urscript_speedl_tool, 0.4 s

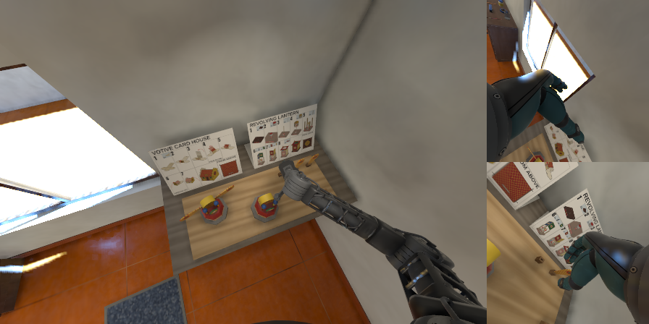R 213 699 289, 43 89 12, -33 3 94, 45, tips 15 17 125, 23 77 126, 7 77 125, -10 40 66. L -378 148 129, 23 54 81, 95 -31 -6, 96, tips 15 12 123, 21 -106 124, 4 -106 125, -13 -107 122. Base. Head -9 63. Camera 927, 0 89 45, 100 0 0

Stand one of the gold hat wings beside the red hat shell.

speedl(in_tool([-0.188, 0.092, 0.107, -0.02, -0.07, 0.01]), a=5) # right
rq_move(136) # right
set_thumb([0.000, 0.000, 0.000]) # right
set_index([0.000, 0.000, 0.000]) # right
set_middle([0.000, 0.000, 0.000]) # right
set_ring([0.000, 0.000, 0.000]) # right
speedl(in_tool([0.000, 0.000, 0.000, 0.00, 0.00, 0.00]), a=5) # left
rq_move(0) # left
set_thumb([0.000, 0.000, 0.000]) # left
set_index([0.000, 0.000, 0.000]) # left
set_middle([0.000, 0.000, 0.000]) # left
set_ring([0.000, 0.000, 0.000]) # left
set_base([0.000, 0.000, 0.000])
set_head([0.00, 0.00])
